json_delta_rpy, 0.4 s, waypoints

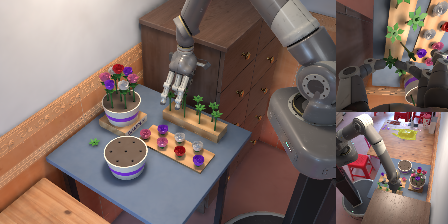R 337 -456 920, 3 4 -100, 60 80 5, 21, tips 0 -26 158, 30 106 170, 0 18 160, -30 108 169. Base. Camera 574 713 1827, -11 -75 -65, -99 15 0

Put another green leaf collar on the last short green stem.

{"arm": {"position": {"x": -0.2, "y": -0.1, "z": -10.5}, "grip": 0.11, "thumb": {"thumb_x": 0.0, "thumb_y": 1.0, "thumb_z": -1.0}, "index": {"index_x": 0.0, "index_y": 3.0, "index_z": -1.5}, "middle": {"middle_x": 0.0, "middle_y": -1.0, "middle_z": -1.1}, "ring": {"ring_x": 0.0, "ring_y": 1.9, "ring_z": -1.4}}}
